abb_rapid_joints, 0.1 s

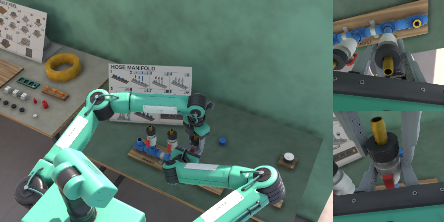R joints 106 31 -118 128 -161 85 -67, 609 -101 192, 94 1 -34, 1 -100 0, 41. L joints 105 1 -93 71 -76 92 -133, 610 -103 234, 0 1 -100, -39 -92 -1, 56. Torso joints 546. Base. Camera -299 -540 1443, 59 37 -71, 49 -87 -5
T_ROB_R: MoveAbsJ [106.1,31.2,-118.0,128.0,-161.5,84.6,-66.8], vmax, fine, tool0;
T_ROB_R: g_MoveTo 41.2;
T_ROB_L: MoveAbsJ [104.7,0.8,-93.3,70.5,-75.5,92.5,-133.2], vmax, fine, tool0;
T_ROB_L: g_MoveTo 56.2;
Set_torso [546.2];
Set_base [0.0,0.0,0.0];

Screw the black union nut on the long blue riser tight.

T_ROB_R: g_MoveTo 31.4;
T_ROB_L: MoveAbsJ [105.7,0.7,-94.7,70.5,-74.3,91.4,-107.5], vmax, fine, tool0;
Set_base [0.0,0.1,0.0];
